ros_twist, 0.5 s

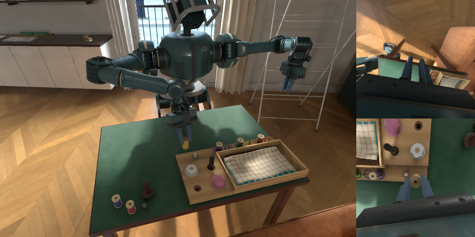R 478 -129 120, 28 7 -96, 25 -97 1, 25. L 320 424 185, 1 1 -100, 100 1 1, 16. Base. Camera 1037 -274 666, -78 16 -61, 23 97 -3

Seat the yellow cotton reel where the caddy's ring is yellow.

right_twist: {linear: {x: -0.002, y: 0.192, z: -0.004}, angular: {x: 0.00, y: 0.00, z: 0.32}}
right_gripper: {position: 0.023}
left_twist: {linear: {x: 0.000, y: 0.000, z: 0.000}, angular: {x: 0.00, y: 0.00, z: 0.00}}
left_gripper: {position: 0.016}
cmd_vel: {linear: {x: 0.000, y: 0.000}, angular: {z: 0.000}}
